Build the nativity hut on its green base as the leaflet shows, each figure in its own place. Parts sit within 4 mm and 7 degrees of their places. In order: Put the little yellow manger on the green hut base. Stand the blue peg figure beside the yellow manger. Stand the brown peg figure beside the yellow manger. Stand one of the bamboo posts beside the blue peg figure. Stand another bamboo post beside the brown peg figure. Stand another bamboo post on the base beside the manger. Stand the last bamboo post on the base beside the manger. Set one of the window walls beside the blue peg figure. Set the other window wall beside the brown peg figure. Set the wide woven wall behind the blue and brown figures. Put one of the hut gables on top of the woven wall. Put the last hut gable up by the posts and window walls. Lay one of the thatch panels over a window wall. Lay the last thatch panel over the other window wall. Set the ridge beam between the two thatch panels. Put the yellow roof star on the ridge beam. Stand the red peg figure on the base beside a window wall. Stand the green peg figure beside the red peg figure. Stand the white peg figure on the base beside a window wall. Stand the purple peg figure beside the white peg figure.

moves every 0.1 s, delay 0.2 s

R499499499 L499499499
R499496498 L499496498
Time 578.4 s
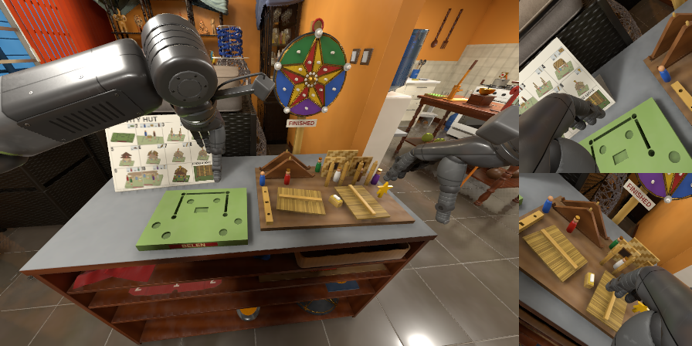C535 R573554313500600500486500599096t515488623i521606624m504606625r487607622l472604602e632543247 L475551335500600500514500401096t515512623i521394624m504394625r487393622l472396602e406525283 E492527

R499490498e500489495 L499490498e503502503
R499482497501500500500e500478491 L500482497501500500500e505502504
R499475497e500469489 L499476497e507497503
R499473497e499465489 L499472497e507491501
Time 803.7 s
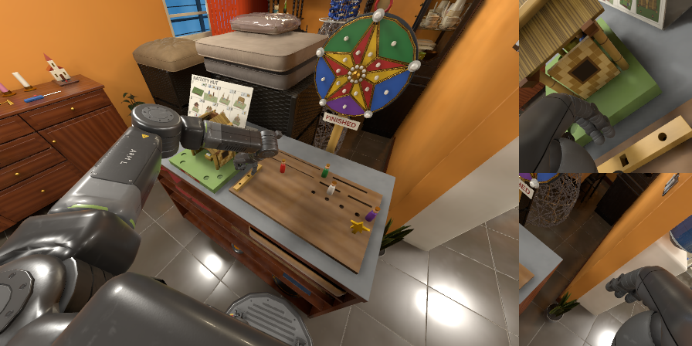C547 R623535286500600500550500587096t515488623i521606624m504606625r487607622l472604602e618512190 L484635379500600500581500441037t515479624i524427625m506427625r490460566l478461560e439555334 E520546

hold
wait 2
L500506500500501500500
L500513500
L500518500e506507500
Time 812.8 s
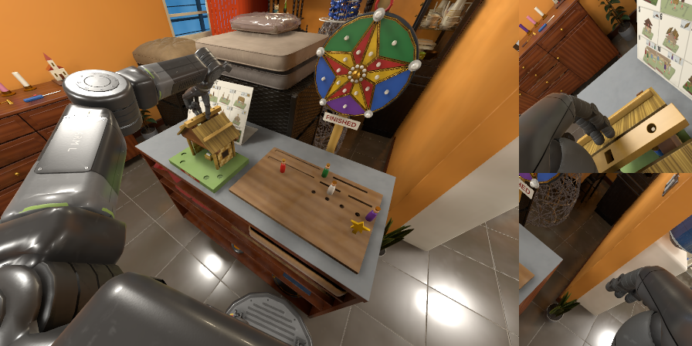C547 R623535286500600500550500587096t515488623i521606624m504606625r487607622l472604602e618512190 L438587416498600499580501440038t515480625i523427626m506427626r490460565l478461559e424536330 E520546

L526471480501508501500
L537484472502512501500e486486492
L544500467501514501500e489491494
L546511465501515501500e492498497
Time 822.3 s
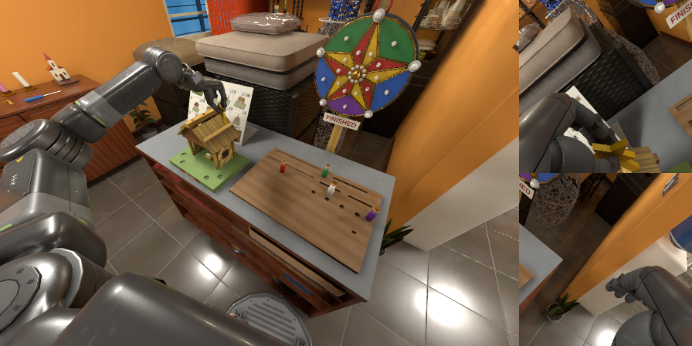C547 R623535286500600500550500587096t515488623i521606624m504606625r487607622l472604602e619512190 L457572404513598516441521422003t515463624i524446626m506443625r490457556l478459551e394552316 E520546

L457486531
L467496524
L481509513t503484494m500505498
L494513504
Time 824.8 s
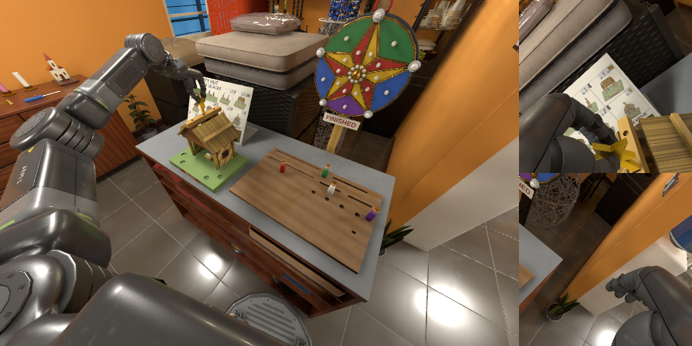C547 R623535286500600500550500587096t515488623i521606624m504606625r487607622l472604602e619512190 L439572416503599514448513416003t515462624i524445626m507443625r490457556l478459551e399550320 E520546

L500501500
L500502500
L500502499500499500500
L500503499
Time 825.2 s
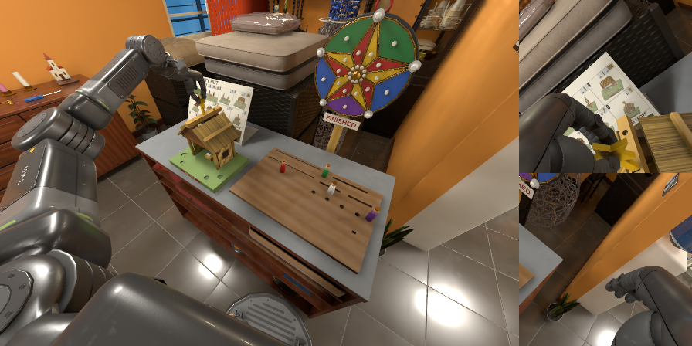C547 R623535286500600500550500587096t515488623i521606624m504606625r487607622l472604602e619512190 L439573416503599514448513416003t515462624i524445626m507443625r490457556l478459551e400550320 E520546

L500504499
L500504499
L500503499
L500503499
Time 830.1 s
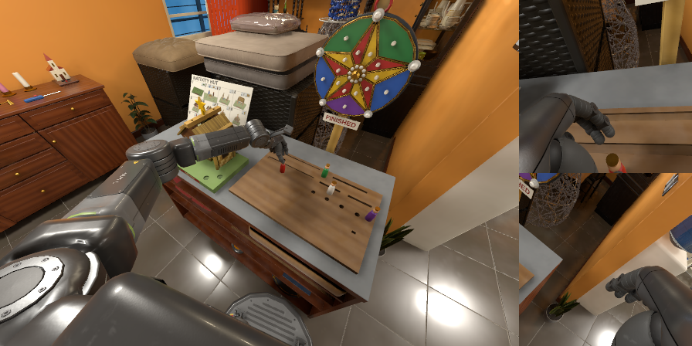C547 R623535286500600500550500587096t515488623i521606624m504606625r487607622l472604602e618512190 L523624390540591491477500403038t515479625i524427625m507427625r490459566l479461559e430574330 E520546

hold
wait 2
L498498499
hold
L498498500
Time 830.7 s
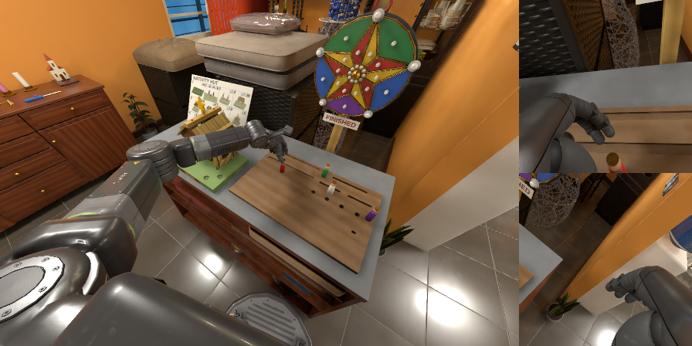C547 R623535286500600500550500587096t515488623i521606624m504606625r487607622l472604602e618512190 L522624390540591491477500403038t515479625i524427625m507427625r490459566l479461559e430574330 E520546

hold
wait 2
L500507499
L500515499
L500523499
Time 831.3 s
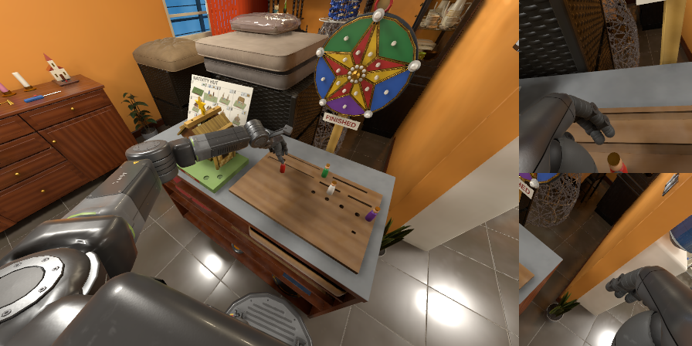C547 R623535286500600500550500587096t515488623i521606624m504606625r487607622l472604602e618512190 L522624390540591491477500403038t515479625i524427625m507427625r490459566l479461559e430574330 E520546

L499526500
L499524500
L499519499
L499510499
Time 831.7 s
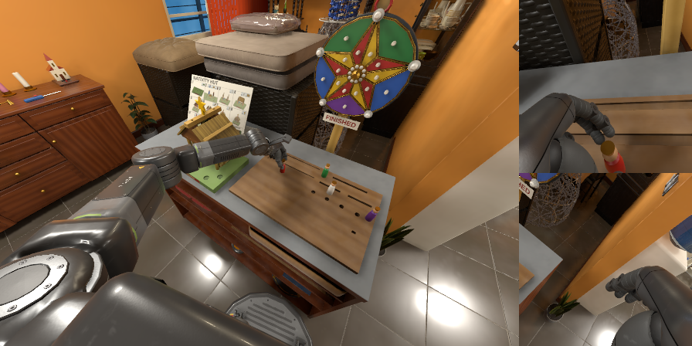C547 R623535286500600500550500587096t515488623i521606624m504606625r487607622l472604602e618512190 L523635390540591490477500403038t515479625i524427625m507427625r490459566l479461559e432579328 E520546

hold
L499499500
L499499500
hold
Lt500494500i500505500m500505500
hold
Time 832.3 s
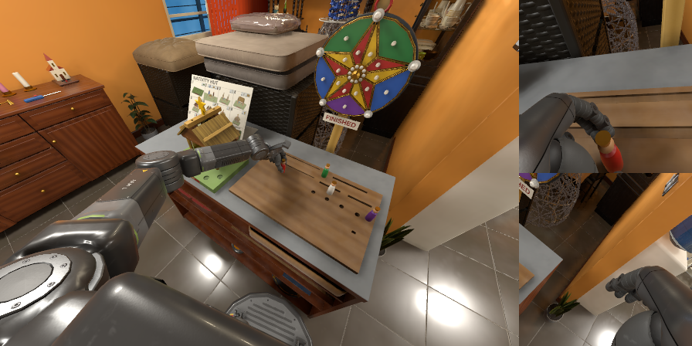C547 R623535286500600500550500587096t515488623i521606624m504606625r487607622l472604602e618512190 L523638390540591491477500403038t515479625i524427625m507427625r490459566l479461559e432581328 E520546

Lt500494500i500505500m500505500
Lt500495500i500505500m500505500
Lt500495500i500505500m500505500
Lt500495500i500505500m500505500
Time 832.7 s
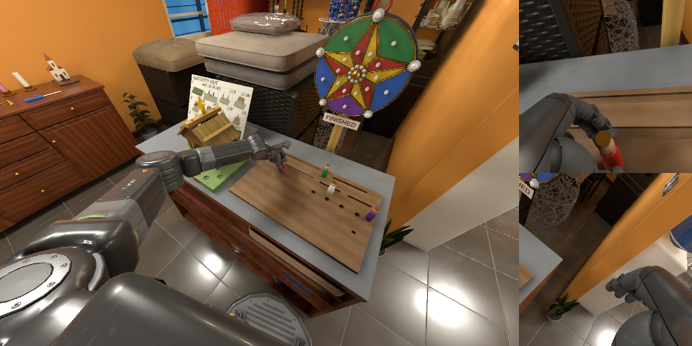C547 R623535286500600500550500587096t515488623i521606624m504606625r487607622l472604602e618512190 L523638390540591491477500403024t515472625i524433625m507433625r490459566l479461559e432581328 E520546

Lt500498500i500505500
Lt500500499i500505500m500500499
Lt500494498i499501499m499503498r500500499
Lt501487497i499502499m499505498r500500497l500500498
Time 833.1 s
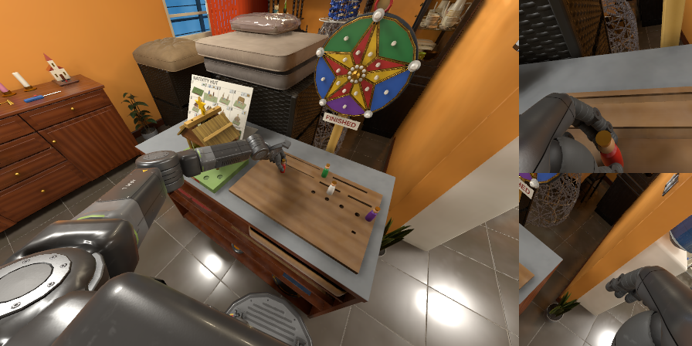C547 R623535286500600500550500587096t515488623i521606624m504606625r487607622l472604602e618512190 L523637390540591491477500403019t515471625i524438626m507436626r490459566l479461559e432581328 E520546

Lt501486497i499503499m500506499
Lt501488497i499505499r500500497l501500497
L498495499i499506498m500506498r500500497
L497488499m499507497r500500497l501499498
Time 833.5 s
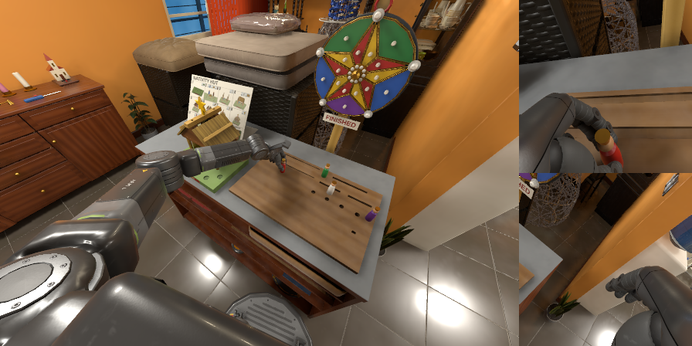C547 R623535286500600500550500587096t515488623i521606624m504606625r487607622l472604602e618512190 L523637390540591491477500403017t515468624i524437626m507436626r490459563l479461557e432581328 E520546

L491476497501500501500r500500497l500500498e487486502
L481464492501500502500t501488496r500500497l500500498
L469460486501500504500l500500498
L461463482501500505500t501486496i499506498m500507497r500499497l500499498
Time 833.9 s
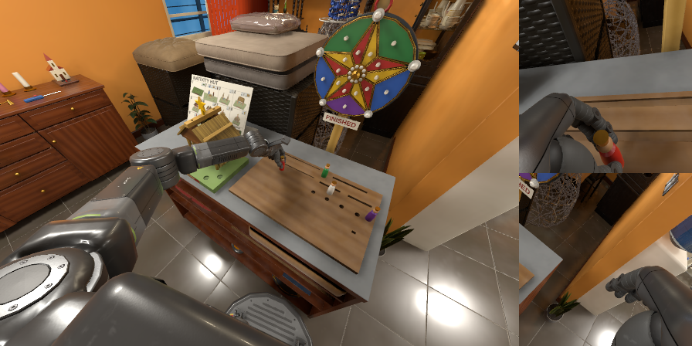C547 R623536286500600500550500587096t515488623i521606624m504606625r487607622l472604602e618512190 L519629389538592492478501403017t515469624i524437625m506437625r490460560l479460554e427576328 E520546

L455468480501500506500t501485496i499507498m500508497l500499498
L452473479501500506500
L451475480501499506500r499499499l500499499
L450478481501499506500e459481480
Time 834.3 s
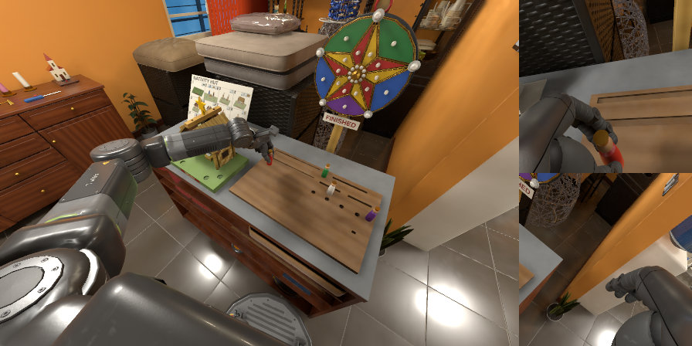C547 R623535286500600500550500587096t515488623i521606624m504606625r487607622l472604602e618512190 L502616381531595494478501402016t515468624i524437625m506437625r491459557l479459552e410569324 E520546

L448480482501498505500e459481476
L447482483501498505500r500499499e461484473
L446484486501497505500e464485471
L445487489500496504500
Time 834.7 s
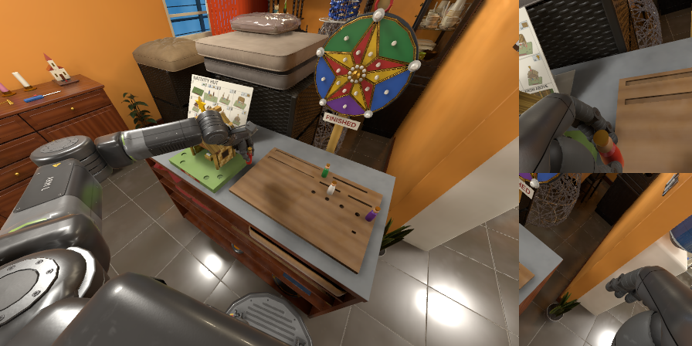C547 R623535286500600500550500587096t515488623i521606624m504606625r487607622l472604602e619512190 L481608374524597497481502402016t515468625i524437625m506437625r490458556l478459551e394562315 E520546

L444490494500494502500
L443493498499492501500
L443497503499491501500
L444501508499489499500
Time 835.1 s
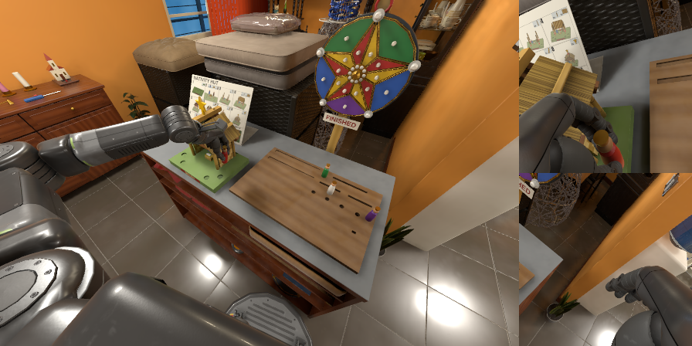C547 R623535286500600500550500587096t515488623i521606624m504606625r487607622l472604602e619512190 L458603371521598499489501401016t515468625i524437625m506437625r490457556l478459551e380556301 E520546

L445506514499487497500
L448511520499486496500
L450516525499485495500
L453518528500485494500
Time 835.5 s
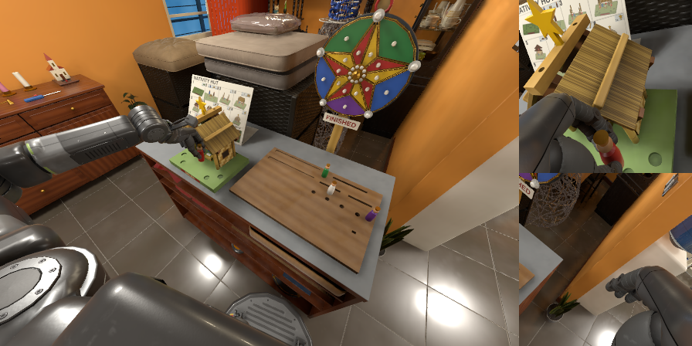C547 R623535286500600500550500587096t515488623i521606624m504606625r487607622l472604602e619512190 L436606376524597502507500400016t515468625i524437625m506437625r490457556l478459551e374554291 E520546

L455519530500485494500
L457520532501485494500t500485495
L459520534502486494500
L461521537502488495500
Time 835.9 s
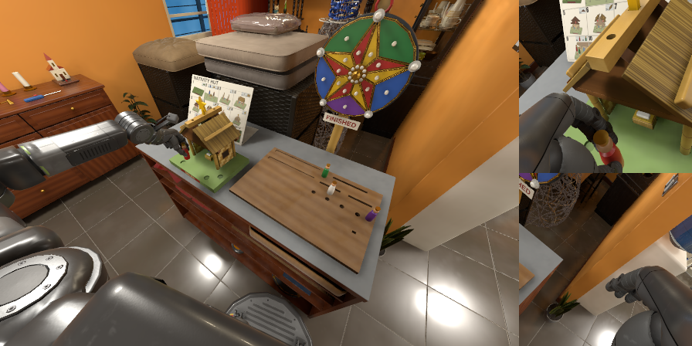C547 R623535286500600500550500587096t515488623i521606624m504606625r487607622l472604602e619512190 L417613389532595507527498404016t515468624i524437625m506437625r490457556l478459551e374555291 E520546

L466521540502490496500e515509523
L472521543502492497500e521513529
L479521542503494499500
L487524537502496500500
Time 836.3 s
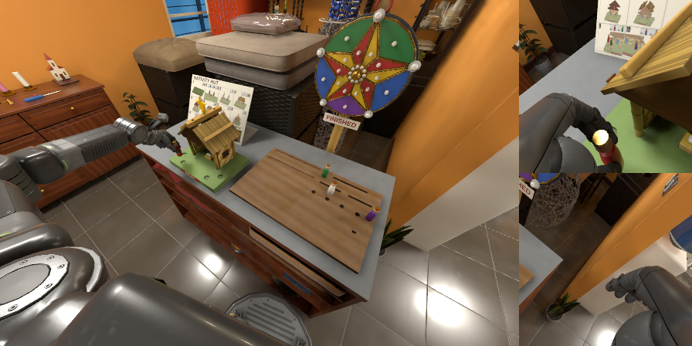C547 R623535286500600500550500587096t515488623i521606624m504606625r487607622l472604602e619512190 L402622405537592515541498409016t515468624i524437625m506437625r490457556l478459551e380559300 E520546

L495522529502497500500
L502519519
L504514509
L503506504
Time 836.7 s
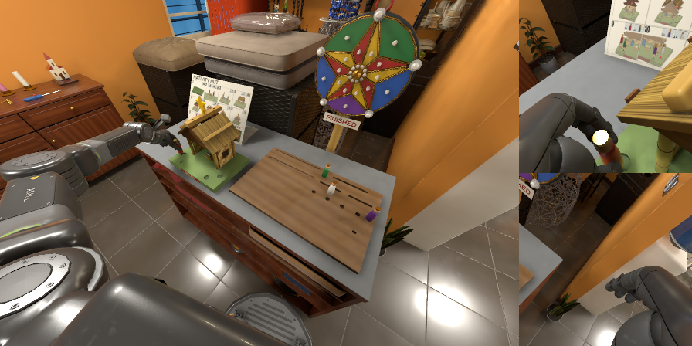C547 R623535286500600500550500587096t515488623i521606624m504606625r487607622l472604602e619512190 L398631417537591518545499411016t515468624i524437625m506437625r490457556l478459551e390567310 E520546

hold
hold
hold
hold
hold
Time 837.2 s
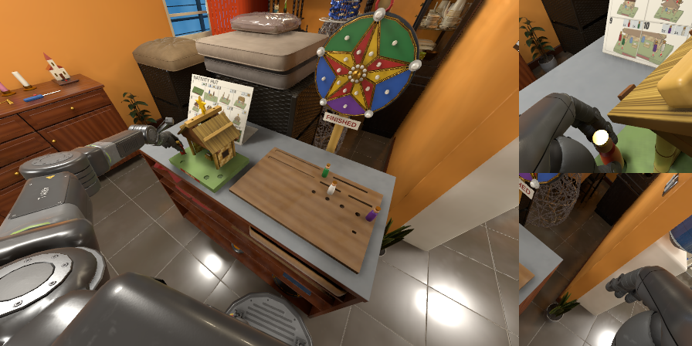C547 R623535286500600500550500587096t515488623i521606624m504606625r487607622l472604602e619512190 L399633418537591518545500411016t515468624i524437625m506437625r490457556l478459551e392568311 E520546

L502499500
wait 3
L501499499
L502499499500500502500
L503499498500500505500
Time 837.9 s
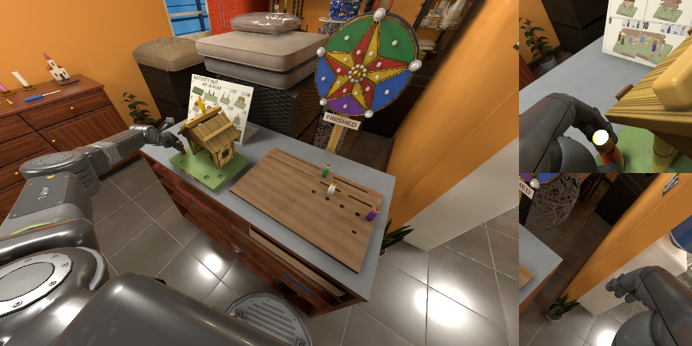C547 R623535286500600500550500587096t515488623i521606624m504606625r487607622l472604602e619512190 L400633418537591518545500411016t515468624i524437625m506437625r490457556l478459551e392568312 E520546

L503500499
L502501499499500502500
L500501500499500500500
L500501500
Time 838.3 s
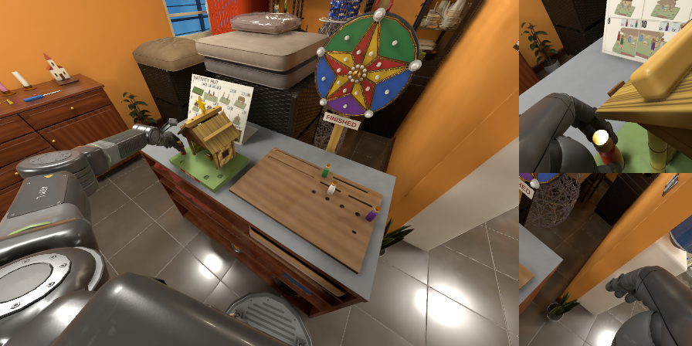C547 R623535286500600500550500587096t515488623i521606624m504606625r487607622l472604602e619512190 L400634417532593518545502411016t515468624i524437625m506437625r490457556l478459551e392567312 E520546

L500501500
L501501500
L500501500
L501502500t500486496
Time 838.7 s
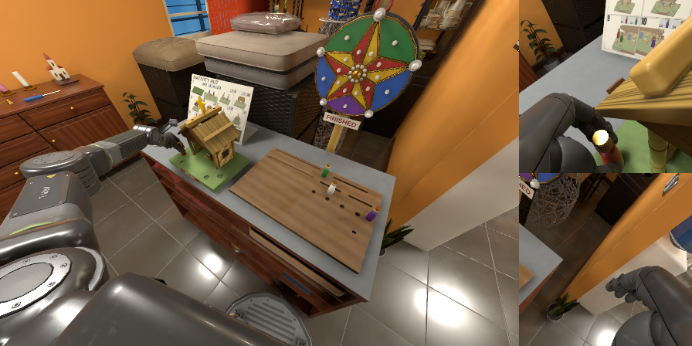C547 R623535286500600500550500587096t515488623i521606624m504606625r487607622l472604602e619512190 L400635418533593518545501411016t515468624i524437625m506437625r490457556l478459551e392568312 E520546

L501502500
L501502500
L500502499
hold
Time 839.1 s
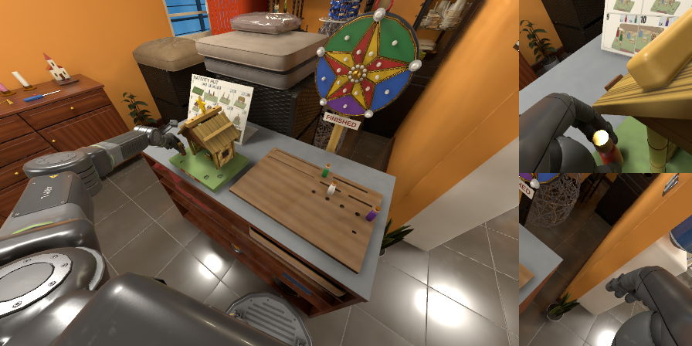C547 R623535286500600500550500587096t515488623i521606624m504606625r487607622l472604602e619512190 L400636418533593518545501411016t514469624i524438625m506437625r490457556l478459551e393569312 E520546

L500501499
hold
hold
Lt500489497i499505498m500507497
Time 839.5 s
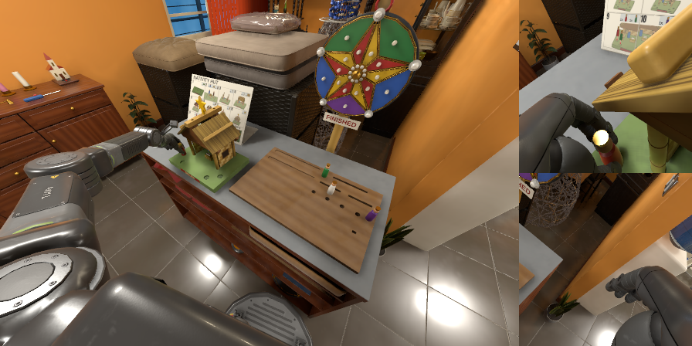C547 R623535286500600500550500587096t515488623i521606624m504606625r487607622l472604602e619512190 L400636418533593518545501411017t514469624i524438625m506437625r490457556l478459551e393569312 E520546

Lt500496499i500502499m500502499
Lt500501500i500499500m500499500
Lt500501500i500499500m500499500
Lt500502500i500498500m500498500
Lt500502500i500498500m500498500
L501499500t500506500i500494500m500494500r500501501l500501501
Lt500509500i500492500m500492500r500503503l500501504
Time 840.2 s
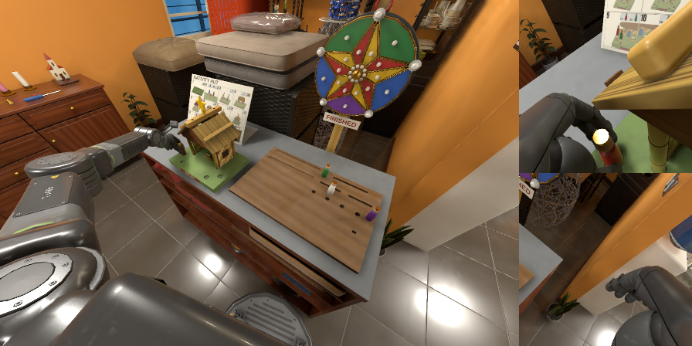C547 R623535286500600500550500587096t515488623i521606624m504606625r487607622l472604602e619512190 L400637417532593517545501411022t514471625i524435625m506434625r490457556l478459551e393569312 E520546

Lm500494500r500502506l500501503
Ll501501506
Lt501501500r500500503
Lr500500502l501501504
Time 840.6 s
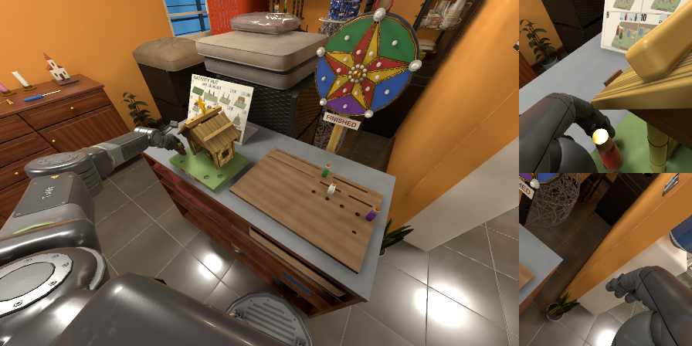C547 R623535286500600500550500587096t515488623i521606624m504606625r487607622l472604602e619512190 L400637418532593518545501411038t514480625i524427625m506427625r490460561l478460555e393569312 E520546

L500497500r500500502
L497491498r500500502
L494481496r500500502
L489466493r500500502
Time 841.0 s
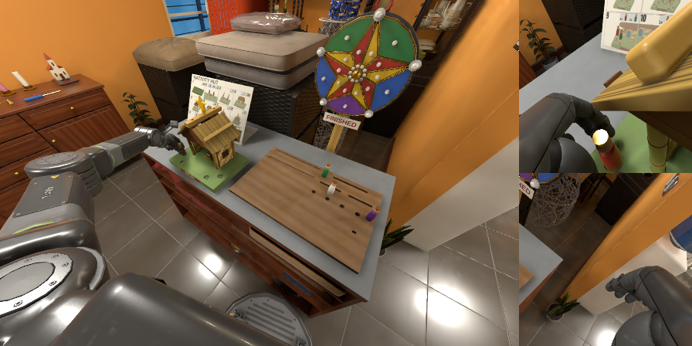C547 R623535286500600500550500587096t515488623i521606624m504606625r487607622l472604602e619512190 L400635417533593518545501411038t515480625i524427625m506427625r490460564l479461559e392568312 E520546

L484453491
L481445489
L481444489e483478484
L482443489e486480486
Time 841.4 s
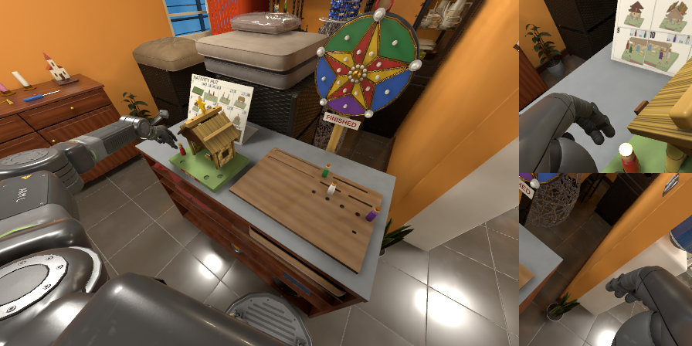C547 R623535286500600500550500587096t515488623i521606624m504606625r487607622l472604602e619512190 L394619414532593518545501411038t515480625i524427625m506427625r490460566l479461559e385561306 E520546

L484444489e488482486
L488444488
L494444487
L507444486500500499500
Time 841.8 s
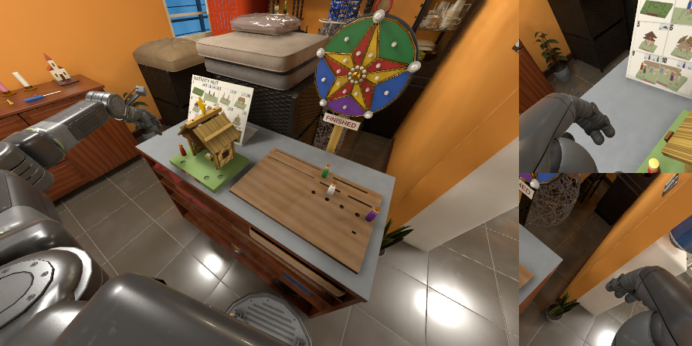C547 R623535286500600500550500587096t515488623i521606624m504606625r487607622l472604602e619512190 L387596410532593518545501411038t515480625i524427625m506427625r490460566l479461559e380554300 E520546

L521450485501500498500
L538462486
L549475487501500498500
L557489490
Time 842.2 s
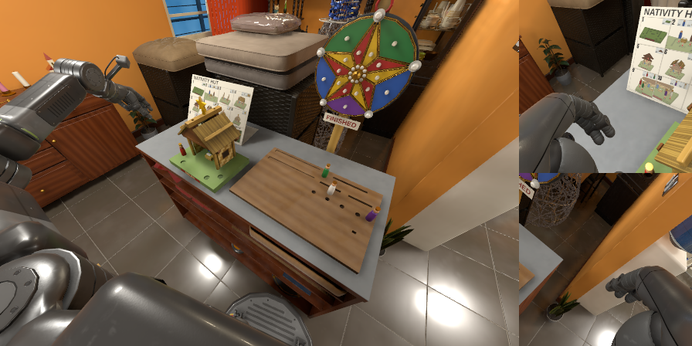C547 R623535286500600500550500587096t515488623i521606624m504606625r487607622l472604602e619512190 L394576404534592519545502411038t515480625i524427625m506427625r490460566l479461559e378551297 E520546

L559498492500501497500
L561504493500501497500
L560506493
L559507493501500498500e510499515
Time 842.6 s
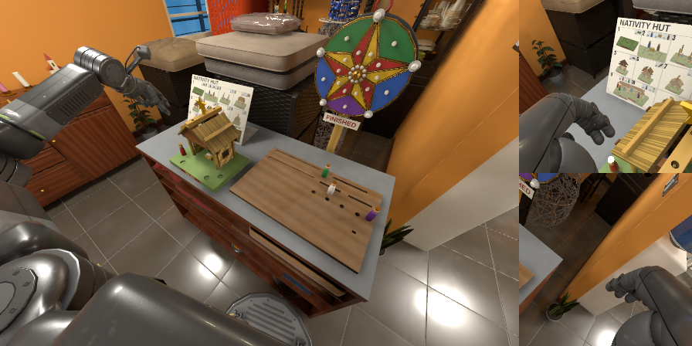C547 R623535286500600500550500587096t515488623i521606624m504606625r487607622l472604602e619512190 L417574400537591520545501411038t515480625i524427625m506427625r490460566l479461559e379551299 E520546

L559507493501500498500
L559506493501500497500
L559507493
L559507493501500498500
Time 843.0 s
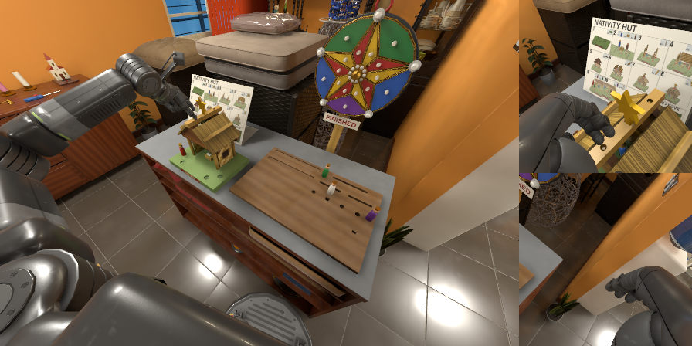C547 R623535286500600500550500587096t515488623i521606624m504606625r487607622l472604602e619512190 L442577397539589521545501411038t515480625i524427625m506427625r490460566l479461559e384551305 E520546

L559507493501501498500
L559506493501501498500e528501525
L559507493501500498500e532500526
L558506493501500498500e534501525
